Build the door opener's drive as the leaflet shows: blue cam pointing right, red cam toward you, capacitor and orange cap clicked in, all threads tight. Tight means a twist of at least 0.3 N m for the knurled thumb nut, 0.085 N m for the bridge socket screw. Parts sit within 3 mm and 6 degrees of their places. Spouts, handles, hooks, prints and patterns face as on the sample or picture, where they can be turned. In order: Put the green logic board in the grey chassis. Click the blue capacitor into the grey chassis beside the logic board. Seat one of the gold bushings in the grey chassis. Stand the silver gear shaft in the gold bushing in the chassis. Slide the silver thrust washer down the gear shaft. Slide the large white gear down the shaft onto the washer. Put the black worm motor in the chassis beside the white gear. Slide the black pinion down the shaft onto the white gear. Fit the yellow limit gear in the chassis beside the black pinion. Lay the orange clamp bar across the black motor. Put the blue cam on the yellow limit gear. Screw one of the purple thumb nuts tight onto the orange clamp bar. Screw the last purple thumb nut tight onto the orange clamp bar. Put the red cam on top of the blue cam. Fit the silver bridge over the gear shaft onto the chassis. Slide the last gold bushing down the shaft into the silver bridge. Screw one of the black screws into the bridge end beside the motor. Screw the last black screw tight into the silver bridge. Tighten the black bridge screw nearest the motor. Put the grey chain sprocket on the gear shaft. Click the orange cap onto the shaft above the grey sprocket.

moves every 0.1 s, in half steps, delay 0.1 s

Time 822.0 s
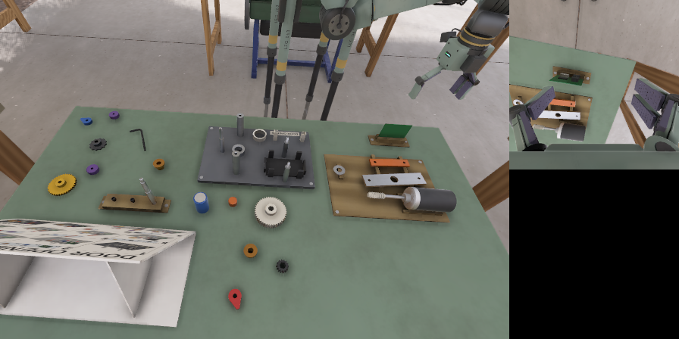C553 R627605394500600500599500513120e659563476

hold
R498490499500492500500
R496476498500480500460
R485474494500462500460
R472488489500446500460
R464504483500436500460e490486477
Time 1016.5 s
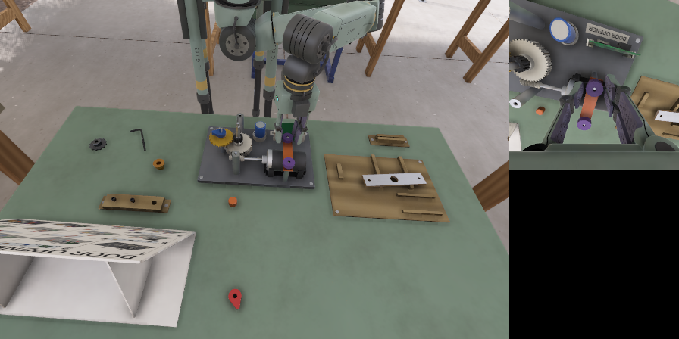C553 R527618366500600500598500520037e579573438

R496458490500498500505
R487450458
R475458423500498500500e474462425
R467480396500496500500
R463502384
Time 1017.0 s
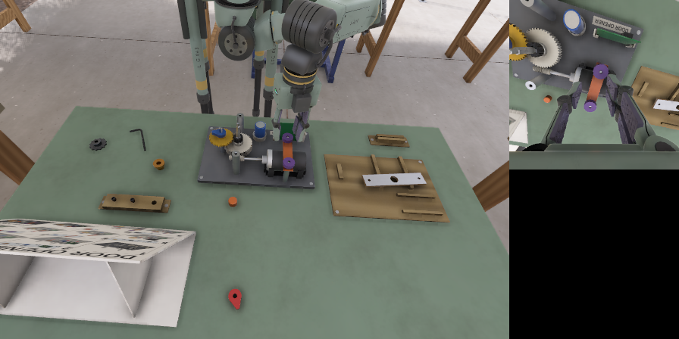C553 R523608355500600500598500521042e573565424

R461516378498496499500
R461518378498496499500
R461518378498496499500
R461520378498496499500
R461520378498496499500
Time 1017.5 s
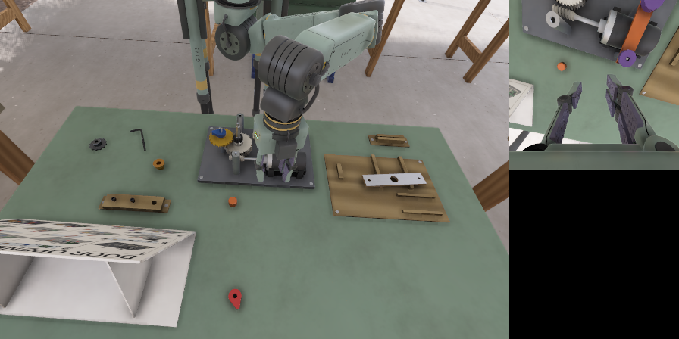C553 R514611327500600501597500524042e563566401

R462520376498494499500
R462520376
R462522376496496498500
R463524384496496498500
R464528388496496498500
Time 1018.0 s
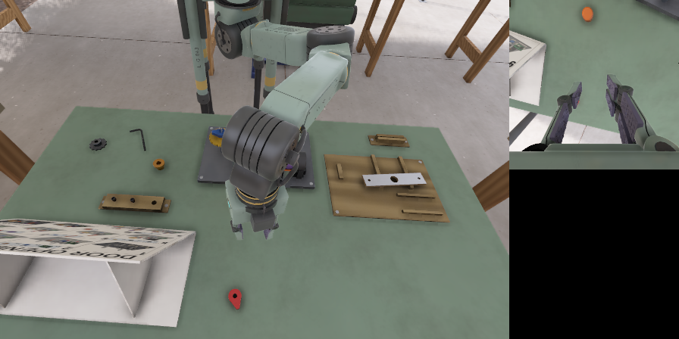C553 R502616293500600501596500528042e534572372

R471544408496496498500
R478560426496496498500
R488562454
R496552477
R502532494
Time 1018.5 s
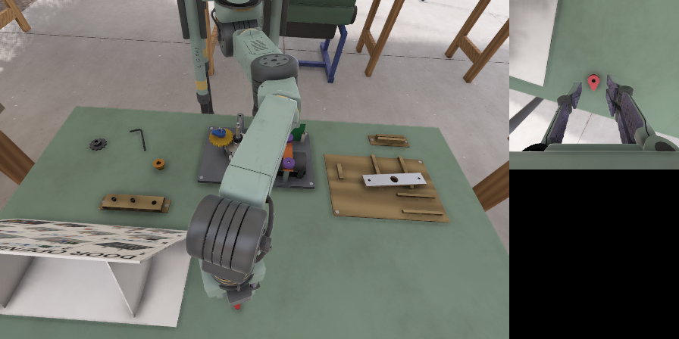C553 R496628275500600501595500531042e513580362

R503514499
hold
hold
R500516500
R502532501500502500500
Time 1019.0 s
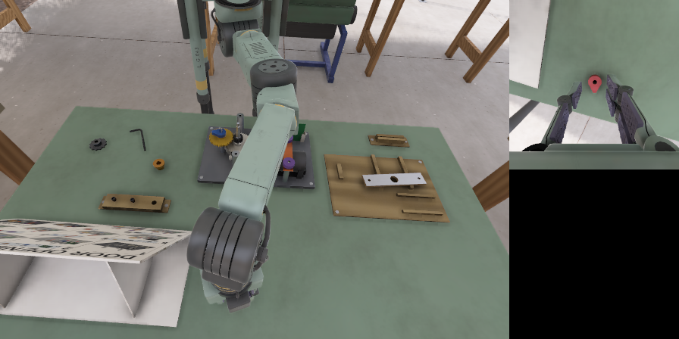C553 R496631274500600500595500531042e514581362

R503536499
R502526501
R500514500
R500506500
hold
